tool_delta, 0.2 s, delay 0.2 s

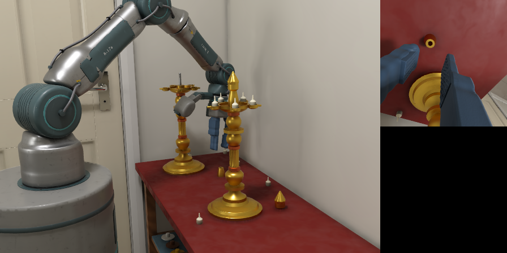R 72 410 1476, -9 99 -10, -81 -13 -57, 35. Base. Camera 520, -1 22 97, 100 3 0

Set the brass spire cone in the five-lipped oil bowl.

R502486556499496506500 B500500500
